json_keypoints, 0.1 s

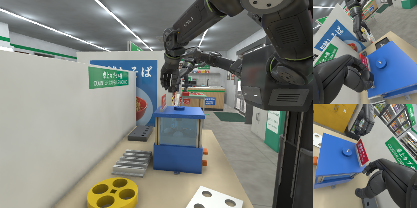R 418 -147 1091, 0 -1 -100, 71 70 -1, 45, tips 13 13 104, 19 69 106, 5 71 105, -8 34 54, -18 33 49. L 454 83 1106, 2 -1 -100, -25 97 -1, 24, tips 13 -22 104, 18 -59 105, 3 -58 105, -11 -53 102, -23 -54 92. Base. Camera 414 775 1142, 15 -98 -14, -99 -15 1
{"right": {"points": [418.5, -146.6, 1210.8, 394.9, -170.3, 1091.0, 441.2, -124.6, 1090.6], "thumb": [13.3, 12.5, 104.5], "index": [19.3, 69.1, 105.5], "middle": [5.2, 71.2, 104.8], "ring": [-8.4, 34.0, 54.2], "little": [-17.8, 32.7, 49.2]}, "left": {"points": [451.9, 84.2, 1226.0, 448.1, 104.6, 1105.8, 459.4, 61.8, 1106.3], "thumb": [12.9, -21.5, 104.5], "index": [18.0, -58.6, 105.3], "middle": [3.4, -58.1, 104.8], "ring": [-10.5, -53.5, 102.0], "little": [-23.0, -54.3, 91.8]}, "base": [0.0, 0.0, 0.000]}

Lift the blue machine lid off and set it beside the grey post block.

{"right": {"points": [421.3, -90.4, 1202.7, 387.3, -108.6, 1082.6, 455.7, -72.0, 1082.7], "thumb": [13.0, 3.5, 104.6], "index": [19.5, 74.3, 105.5], "middle": [5.2, 73.4, 105.2], "ring": [-8.4, 34.2, 55.4], "little": [-17.8, 32.7, 50.3]}, "left": {"points": [470.3, 135.6, 1187.8, 469.6, 148.6, 1067.6, 477.0, 120.2, 1068.1], "thumb": [14.9, -40.4, 98.5], "index": [17.2, -47.2, 102.5], "middle": [3.5, -53.3, 103.1], "ring": [-10.5, -53.9, 102.0], "little": [-23.0, -54.2, 91.9]}, "base": [0.1, 0.0, 0.000]}
